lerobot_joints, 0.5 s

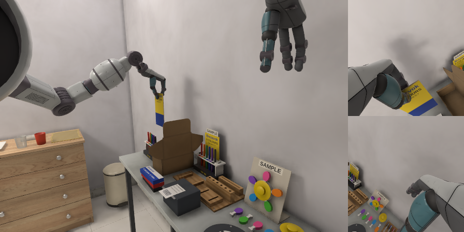R joints 2 119 12 117 93 -48 41, 601 -415 546, 0 0 -100, 100 0 0, 119, tips 21 -14 152, 30 130 154, 6 130 155. L joints 62 44 -28 91 52 -81 11, 804 361 397, 4 -1 -100, -98 19 -4, 0, tips 22 -50 153, 29 -68 154, 6 -68 154. Torso joints 552. Base. Camera 77 -639 542, 63 75 -21, 76 -65 -4
{"right_j1.pos": 1.9, "right_j2.pos": 119.4, "right_j3.pos": 11.9, "right_j4.pos": 117.0, "right_j5.pos": 93.3, "right_j6.pos": -47.9, "right_j7.pos": 40.9, "right_grip.pos": 100, "right_thumb_x.pos": 21.3, "right_thumb_y.pos": -13.6, "right_thumb_z.pos": 151.9, "right_index_x.pos": 30.0, "right_index_y.pos": 129.6, "right_index_z.pos": 153.6, "right_middle_x.pos": 5.7, "right_middle_y.pos": 130.3, "right_middle_z.pos": 154.5, "left_j1.pos": 62.1, "left_j2.pos": 44.4, "left_j3.pos": -27.7, "left_j4.pos": 91.4, "left_j5.pos": 51.6, "left_j6.pos": -81.4, "left_j7.pos": 11.4, "left_grip.pos": 0, "left_thumb_x.pos": 21.6, "left_thumb_y.pos": -49.6, "left_thumb_z.pos": 152.9, "left_index_x.pos": 29.3, "left_index_y.pos": -67.7, "left_index_z.pos": 154.2, "left_middle_x.pos": 6.1, "left_middle_y.pos": -68.1, "left_middle_z.pos": 154.1, "t1.pos": 552.1, "forward.pos": 0.0, "left.pos": 0.0, "turn_left.pos": 0.0}

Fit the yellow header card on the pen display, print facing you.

{"right_j1.pos": 1.8, "right_j2.pos": 119.5, "right_j3.pos": 11.9, "right_j4.pos": 117.0, "right_j5.pos": 93.3, "right_j6.pos": -47.9, "right_j7.pos": 40.8, "right_grip.pos": 100, "right_thumb_x.pos": 21.2, "right_thumb_y.pos": -13.5, "right_thumb_z.pos": 151.9, "right_index_x.pos": 30.0, "right_index_y.pos": 129.5, "right_index_z.pos": 153.6, "right_middle_x.pos": 5.7, "right_middle_y.pos": 130.2, "right_middle_z.pos": 154.5, "left_j1.pos": 57.0, "left_j2.pos": 47.3, "left_j3.pos": -25.8, "left_j4.pos": 88.9, "left_j5.pos": 53.1, "left_j6.pos": -75.4, "left_j7.pos": 6.6, "left_grip.pos": 0, "left_thumb_x.pos": 22.8, "left_thumb_y.pos": -65.2, "left_thumb_z.pos": 147.1, "left_index_x.pos": 29.0, "left_index_y.pos": -57.9, "left_index_z.pos": 150.5, "left_middle_x.pos": 6.4, "left_middle_y.pos": -63.0, "left_middle_z.pos": 151.9, "t1.pos": 552.2, "forward.pos": 0.0, "left.pos": 0.1, "turn_left.pos": 0.0}
